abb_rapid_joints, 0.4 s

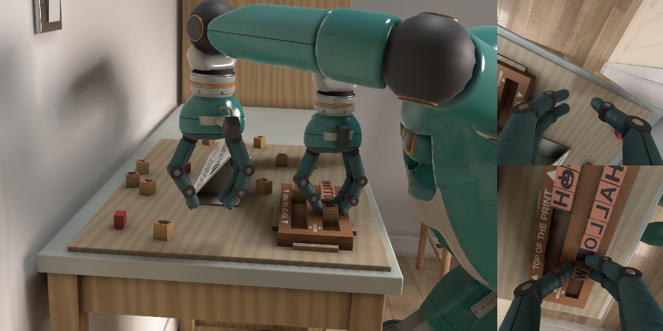R joints 132 16 -74 93 99 -91 -84, 344 161 49, -1 0 -100, -98 -18 1, 18, tips 0 -18 145, 12 15 146, -12 19 147. L joints 128 78 -83 100 -75 91 65, 533 245 88, 0 0 -100, 96 26 0, 31, tips 0 25 146, 12 -24 147, -12 -23 146. Torso joints 322. Base. Camera 559 1097 382, -9 -96 -28, -100 8 3
T_ROB_R: MoveAbsJ [131.8,15.5,-73.5,93.4,98.9,-91.0,-83.6], vmax, fine, tool0;
T_ROB_R: g_MoveTo 17.6;
T_ROB_R: Set_thumb [0.0,-17.5,144.7];
T_ROB_R: Set_index [11.5,15.3,145.9];
T_ROB_R: Set_middle [-11.5,19.1,146.5];
T_ROB_L: MoveAbsJ [127.5,78.1,-83.4,100.2,-74.6,90.5,65.4], vmax, fine, tool0;
T_ROB_L: g_MoveTo 31.0;
T_ROB_L: Set_thumb [0.0,24.6,145.7];
T_ROB_L: Set_index [11.5,-23.9,146.6];
T_ROB_L: Set_middle [-11.5,-22.9,146.3];
Set_torso [321.6];
Set_base [0.0,0.0,0.0];

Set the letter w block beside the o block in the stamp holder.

T_ROB_R: MoveAbsJ [131.5,15.9,-73.6,94.3,98.6,-90.8,-83.1], vmax, fine, tool0;
T_ROB_R: g_MoveTo 14.4;
T_ROB_R: Set_thumb [0.0,-16.5,144.3];
T_ROB_R: Set_index [11.5,14.9,145.7];
T_ROB_R: Set_middle [-11.5,15.2,145.5];
T_ROB_L: g_MoveTo 30.8;
T_ROB_L: Set_thumb [0.0,24.2,145.7];
T_ROB_L: Set_index [11.5,-24.3,146.4];
T_ROB_L: Set_middle [-11.5,-22.3,146.2];
Set_base [-0.1,0.1,0.0];
